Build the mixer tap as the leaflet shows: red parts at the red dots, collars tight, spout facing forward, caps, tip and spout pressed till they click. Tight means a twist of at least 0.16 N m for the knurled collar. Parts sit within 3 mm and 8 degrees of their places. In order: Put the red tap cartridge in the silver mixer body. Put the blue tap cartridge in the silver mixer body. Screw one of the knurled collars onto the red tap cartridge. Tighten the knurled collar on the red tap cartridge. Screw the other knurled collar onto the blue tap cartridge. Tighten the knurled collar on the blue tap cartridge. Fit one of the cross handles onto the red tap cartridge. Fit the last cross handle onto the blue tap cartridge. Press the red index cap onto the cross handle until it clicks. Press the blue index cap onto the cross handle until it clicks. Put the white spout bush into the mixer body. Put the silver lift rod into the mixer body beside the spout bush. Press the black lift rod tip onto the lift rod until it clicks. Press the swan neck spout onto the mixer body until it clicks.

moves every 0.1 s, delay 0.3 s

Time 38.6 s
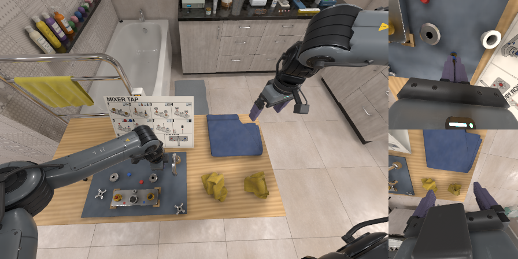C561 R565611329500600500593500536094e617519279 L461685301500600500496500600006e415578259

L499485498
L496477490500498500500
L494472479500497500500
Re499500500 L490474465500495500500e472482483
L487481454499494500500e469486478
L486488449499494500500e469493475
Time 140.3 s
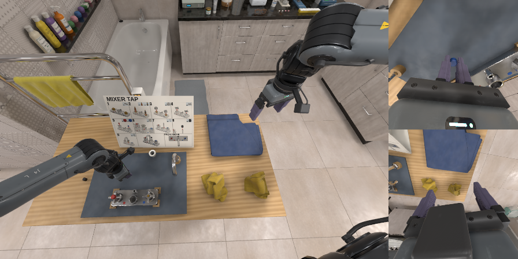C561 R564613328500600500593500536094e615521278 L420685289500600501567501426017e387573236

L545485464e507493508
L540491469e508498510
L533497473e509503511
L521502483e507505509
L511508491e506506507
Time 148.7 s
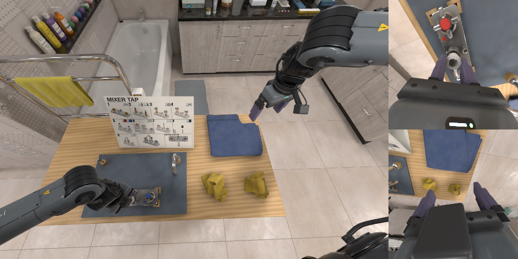C561 R563611329500600500593500537094e616519280 L432675261500600500546500589035e378577220

L501502501
L501504501
L500505500
L500506500
L500506500
L500505500
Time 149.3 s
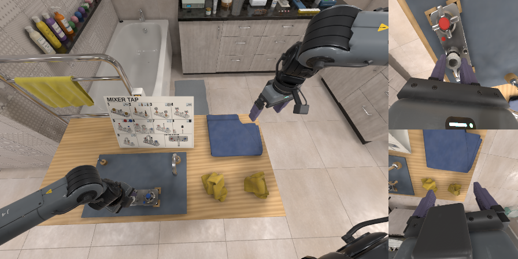C561 R564611328500600500594500535094e615519278 L431676262500600500547500588035e377578222

L500505500
L500505500
L500505500
L500505500
L500505500
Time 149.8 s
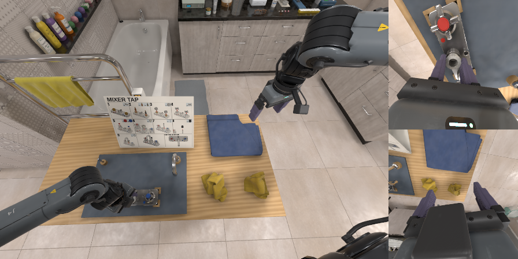C561 R563611329500600500593500537094e616519280 L432679261500600500546500589035e379580221

L500505500
L500505500
L500505500
L500503500
hold
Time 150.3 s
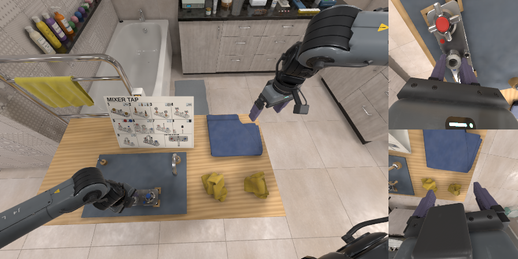C561 R563611329500600500593500537094e616519280 L432682261500600500546500589035e379581221

hold
L500500500
hold
hold
hold
L500500500500500500513
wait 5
L500497500
L500491500
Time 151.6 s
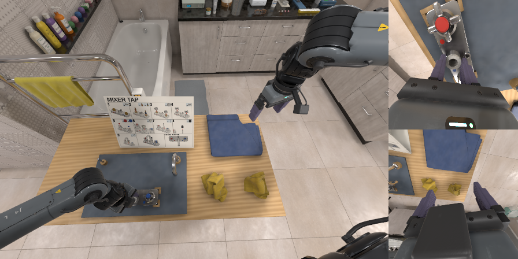C561 R564611328500600500594500535094e615519278 L431682262500600500548500588047e378581223

L497483503500500500480
L490476509
L480475518
L468481528
L459489535
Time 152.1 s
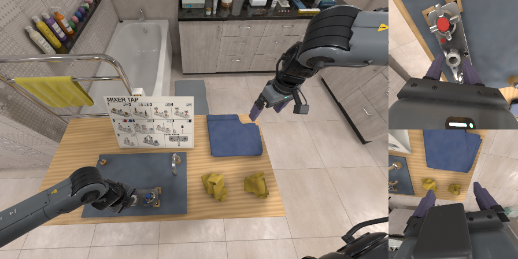C561 R563611329500600500593500537094e616519280 L431677262500600500546500589048e378578220

L456493539e502491505
L455496539e504493509
L455496540e507494514
L455497539
L456497540
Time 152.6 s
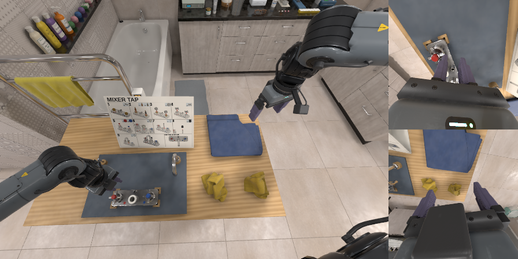C561 R563611329500600500593500537094e616519280 L411669279500600500546500589028e378572221

L459500535
L465503531
L474508524
L486512513
L494511504
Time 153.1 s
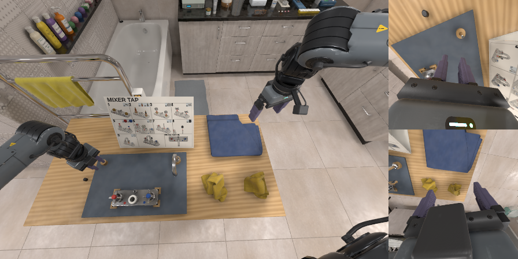C561 R564611328500600500594500535094e615519278 L386668301500600500548500588028e384572235

L498506501
hold
hold
hold
L501508500
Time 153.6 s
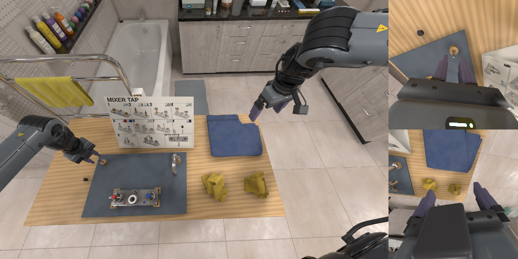C561 R563612329500600500593500537094e616519280 L380673305500600500546500589028e389575237

L502516500
L502520500
L500519501
L500515500
L500509500500500500472
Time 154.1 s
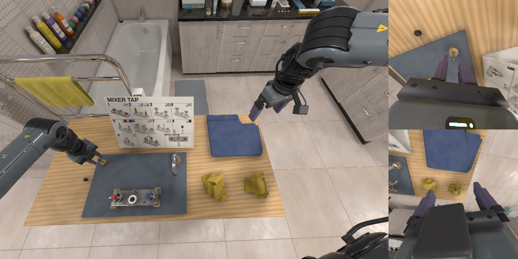C561 R564611328500600500594500535094e615519278 L381678307500600500548500588028e389578240

L499504500
hold
hold
L500500500
hold
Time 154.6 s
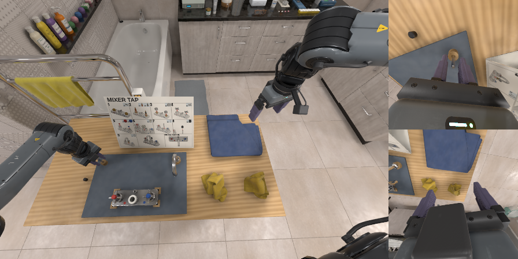C561 R564611328500600500594500535094e615519278 L381683307500600500548500588027e391581241

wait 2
L500499500
L500492500
L500483500
L503475497
L509470493
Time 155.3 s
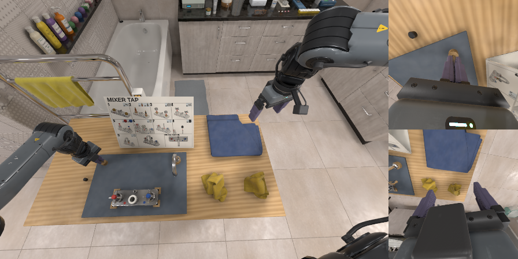C561 R564611328500600500594500535094e615519278 L381682307500600500548500588007e390580241

L522474484e484482481
L536481475500500499500e481485478
L543489468
L546493466
L548496466
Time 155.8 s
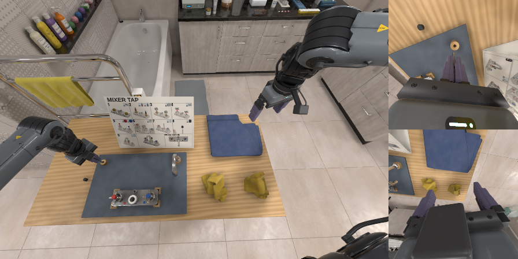C561 R564611328500600500594500535094e615519278 L388669302499600500548500588007e382572232

L548497466e495495492
L548498466e498490498
L545499467
L539502471
L531506477
